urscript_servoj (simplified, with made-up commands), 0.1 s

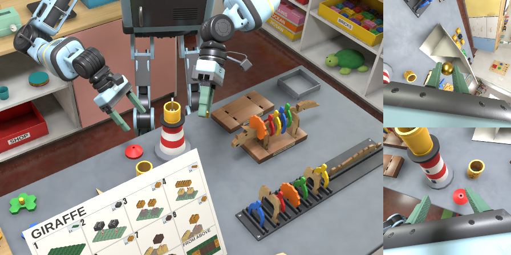R joints 58 40 -40 111 -119 66 -11, 522 -138 111, 36 56 -75, 84 -55 -1, 78. L joints 134 17 -115 81 -109 44 143, 704 44 286, 68 -21 -70, 61 -35 71, 24. Torso joints 415. Base. Camera 1559 -94 1064, -72 9 -69, 11 99 2
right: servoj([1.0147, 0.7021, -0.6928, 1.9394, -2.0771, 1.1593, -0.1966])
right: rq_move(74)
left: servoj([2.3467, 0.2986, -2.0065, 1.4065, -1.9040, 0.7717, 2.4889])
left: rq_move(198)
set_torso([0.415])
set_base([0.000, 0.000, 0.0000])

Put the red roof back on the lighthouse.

right: servoj([1.0032, 0.7188, -0.6912, 1.8201, -2.0015, 1.1032, -0.3542])
left: servoj([2.3473, 0.2991, -2.0066, 1.4077, -1.9049, 0.7719, 2.4902])
left: rq_move(255)
set_base([0.000, 0.000, -0.0001])
